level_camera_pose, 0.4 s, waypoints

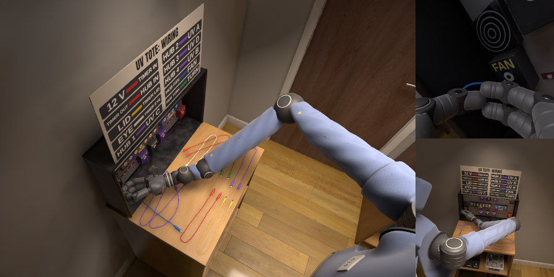R -276 1024 482, -94 7 -34, -24 58 78, 0, tips 0 -10 158, 15 3 159, -15 7 160. Base. Camera 1132, 5 79 61, 100 -7 0
R431756371406507466476558578000t500500500i500500500m500500500 B500500500

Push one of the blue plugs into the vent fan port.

R429756372t500503498i500499500m500497499
